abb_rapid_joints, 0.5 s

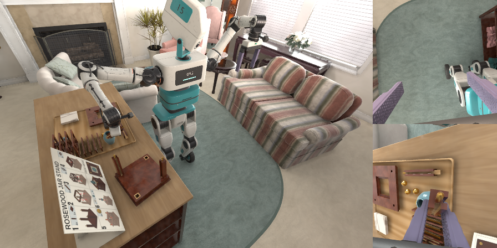R joints 38 111 -53 114 106 -103 -71, 154 -510 988, -52 4 -85, 83 -19 -52, 25. L joints 8 137 23 104 -35 102 -153, 298 324 1267, 0 0 -100, 0 -100 0, 128. Torso joints 391. Base. Camera 952 -605 1716, -59 45 -67, 56 83 6
T_ROB_R: MoveAbsJ [38.2,110.6,-52.7,113.6,106.4,-103.1,-71.3], vmax, fine, tool0;
T_ROB_R: g_MoveTo 25.4;
T_ROB_L: MoveAbsJ [8.2,136.9,23.3,104.3,-35.2,102.0,-152.6], vmax, fine, tool0;
T_ROB_L: g_MoveTo 128.0;
Set_torso [390.5];
Set_base [0.0,0.0,0.0];

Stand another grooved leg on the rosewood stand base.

T_ROB_R: MoveAbsJ [43.8,102.0,-53.2,106.3,118.6,-90.6,-87.0], vmax, fine, tool0;
T_ROB_R: g_MoveTo 0.3;
T_ROB_L: MoveAbsJ [8.3,136.9,23.3,104.4,-35.2,102.0,-152.6], vmax, fine, tool0;
Set_base [0.1,0.0,0.0];
